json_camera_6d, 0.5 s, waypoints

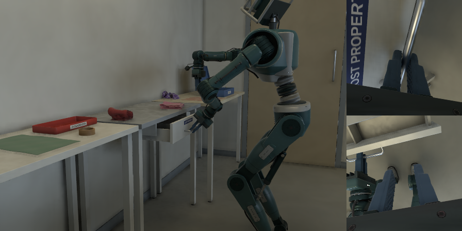R 157 -169 2020, 0 99 10, 40 -9 91, 28. L 116 85 1889, -61 69 39, 69 71 -17, 10. Base. Camera 1048, 0 -99 -15
{"right": {"position": [0.157, -0.169, 2.020], "rotation": [-0.916, -0.041, 0.399, 0.401, -0.092, 0.912], "gripper": 0.028}, "left": {"position": [0.116, 0.085, 1.889], "rotation": [0.392, -0.158, 0.906, 0.687, 0.706, -0.174], "gripper": 0.010}, "base": [0.000, 0.000, 0.000]}

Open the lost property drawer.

{"right": {"position": [0.158, -0.170, 2.020], "rotation": [-0.916, -0.042, 0.398, 0.401, -0.093, 0.912], "gripper": 0.028}, "left": {"position": [0.207, 0.092, 1.848], "rotation": [0.395, -0.151, 0.906, 0.687, 0.703, -0.183], "gripper": 0.000}, "base": [0.000, 0.000, 0.000]}
